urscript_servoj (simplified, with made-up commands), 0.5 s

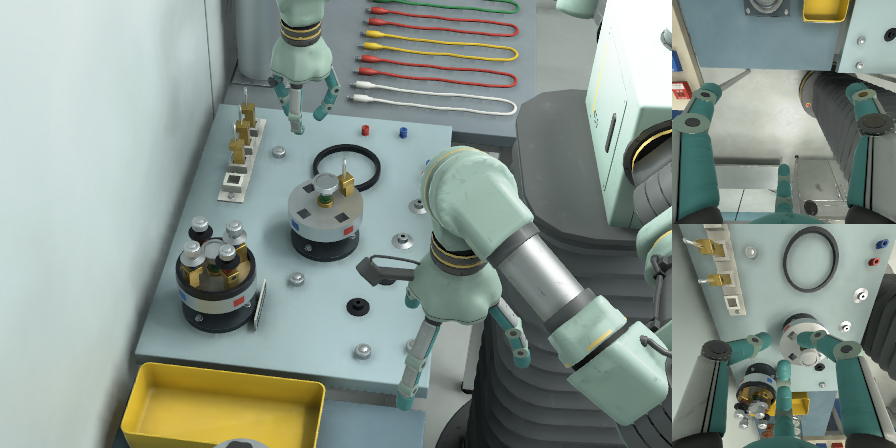R joints 96 32 -91 93 -122 112 61, 528 -155 192, -1 0 -100, -80 60 0, 35, tips 0 -25 146, 22 13 147, -22 13 147. L joints 127 78 -95 118 -129 149 -80, 329 412 329, 0 0 -100, 45 -89 0, 142, tips 0 82 147, 71 -41 147, -71 -41 147. Torso joints 382. Base. Camera 429 1178 1266, 2 -71 -70, -100 -5 2
right: servoj([1.6714, 0.5576, -1.5875, 1.6193, -2.1215, 1.9595, 1.0711])
right: rq_move(193)
right: set_thumb([0.000, -0.025, 0.146])
right: set_index([0.022, 0.013, 0.147])
right: set_middle([-0.022, 0.013, 0.147])
left: servoj([2.2102, 1.3586, -1.6577, 2.0654, -2.2429, 2.5987, -1.3899])
left: rq_move(0)
left: set_thumb([0.000, 0.082, 0.147])
left: set_index([0.071, -0.041, 0.147])
left: set_middle([-0.071, -0.041, 0.147])
set_torso([0.382])
set_base([0.000, 0.000, 0.0000])

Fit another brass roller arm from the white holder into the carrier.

right: servoj([1.5569, 0.4577, -1.6037, 0.9886, -2.1478, 1.8486, 1.0477])
right: set_index([0.023, 0.013, 0.147])
right: set_middle([-0.022, 0.012, 0.147])
left: servoj([2.2117, 1.3605, -1.6586, 2.0657, -2.2440, 2.6002, -1.3924])
set_base([0.000, 0.000, -0.0002])
